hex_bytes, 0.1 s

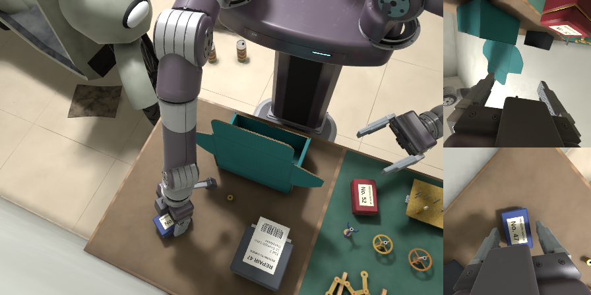R -212 881 213, -29 94 -19, -54 0 84, 78. L 289 773 332, -92 7 -38, 38 4 -92, 94. Base. Camera 926, -8 91 42, 100 9 0

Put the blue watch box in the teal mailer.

7F27FD8408008008002B9800800800800800800000800800800
